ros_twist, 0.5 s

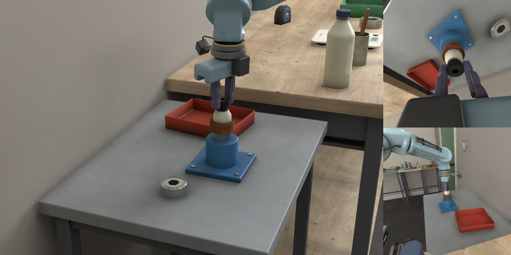R 603 187 151, 1 -1 -100, 38 92 0, 28. Camera 262 1191 555, 35 -84 -41, -92 -38 -1

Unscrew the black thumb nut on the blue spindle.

twist: {linear: {x: 0.003, y: -0.003, z: 0.004}, angular: {x: 0.02, y: -0.01, z: 0.19}}
gripper: {position: 0.000}
